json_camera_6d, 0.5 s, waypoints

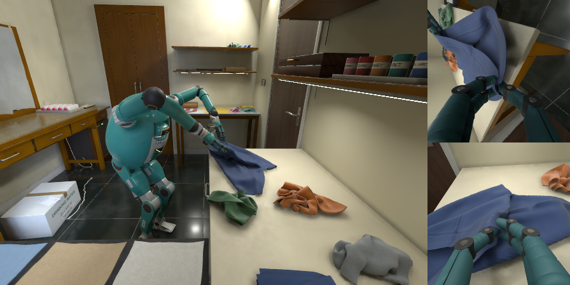R 69 37 1123, 80 55 23, 3 36 -93, 0, tips 0 -6 146, 12 3 147, -12 6 147. L 60 -22 1420, 27 86 -42, -26 49 83, 0, tips 0 5 146, 12 -10 147, -12 -8 148. Base. Camera 1347, 1 -93 -36
{"right": {"position": [0.069, 0.037, 1.123], "rotation": [0.593, -0.759, -0.270, 0.029, 0.355, -0.934], "gripper": 0.000, "thumb": [0.000, -0.006, 0.146], "index": [0.012, 0.003, 0.147], "middle": [-0.012, 0.006, 0.147]}, "left": {"position": [0.060, -0.022, 1.420], "rotation": [-0.928, 0.117, -0.354, -0.256, 0.490, 0.833], "gripper": 0.000, "thumb": [0.000, 0.005, 0.146], "index": [0.012, -0.010, 0.147], "middle": [-0.012, -0.008, 0.148]}, "base": [0.000, 0.000, 0.000]}

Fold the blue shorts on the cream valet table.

{"right": {"position": [0.044, 0.016, 1.117], "rotation": [0.690, -0.617, -0.379, -0.126, 0.413, -0.902], "gripper": 0.000, "thumb": [0.000, 0.025, 0.126], "index": [0.012, -0.020, 0.133], "middle": [-0.012, -0.017, 0.134]}, "left": {"position": [0.076, -0.051, 1.415], "rotation": [-0.934, 0.144, -0.328, -0.257, 0.369, 0.893], "gripper": 0.000, "thumb": [0.000, -0.025, 0.126], "index": [0.012, 0.014, 0.135], "middle": [-0.012, 0.018, 0.134]}, "base": [0.000, 0.000, 0.000]}
